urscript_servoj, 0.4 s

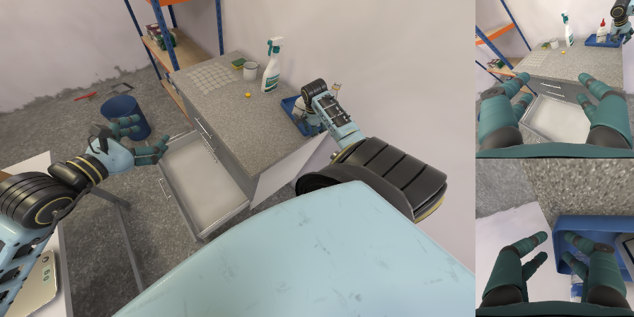R joints -8 48 21 88 27 -104 -3, 311 -617 896, -23 -30 -92, 94 -30 -14, 23, tips 19 -18 131, 19 21 131, -19 19 131, -19 -20 131. L joints 35 45 -42 133 -128 45 -98, 454 -7 1144, 50 -79 -34, -86 -41 -31, 71, tips 19 43 131, 19 -44 131, -19 -44 131, -19 44 131. Torso joints 775. Camera 109 -41 1460, 43 -30 -85, -57 -82 0
servoj([-0.1369, 0.8432, 0.3624, 1.5324, 0.4656, -1.8145, -0.0514]) # right
rq_move(203) # right
set_thumb([0.019, -0.018, 0.131]) # right
set_index([0.019, 0.021, 0.131]) # right
set_middle([-0.019, 0.019, 0.131]) # right
set_ring([-0.019, -0.020, 0.131]) # right
servoj([0.6045, 0.7899, -0.7415, 2.3284, -2.2375, 0.7890, -1.7111]) # left
rq_move(93) # left
set_thumb([0.019, 0.043, 0.131]) # left
set_index([0.019, -0.044, 0.131]) # left
set_middle([-0.019, -0.044, 0.131]) # left
set_ring([-0.019, 0.044, 0.131]) # left
set_torso([0.775])

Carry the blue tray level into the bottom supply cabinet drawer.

servoj([-0.1424, 0.8328, 0.3518, 1.5167, 0.4567, -1.7783, -0.0544]) # right
rq_move(232) # right
set_thumb([0.019, -0.010, 0.131]) # right
set_index([0.019, 0.016, 0.131]) # right
set_middle([-0.019, 0.011, 0.131]) # right
set_ring([-0.019, -0.014, 0.131]) # right
servoj([0.6094, 0.7866, -0.7511, 2.3221, -2.2343, 0.7884, -1.7256]) # left
rq_move(149) # left
set_thumb([0.019, 0.031, 0.131]) # left
set_index([0.019, -0.033, 0.131]) # left
set_middle([-0.019, -0.033, 0.131]) # left
set_ring([-0.019, 0.033, 0.131]) # left
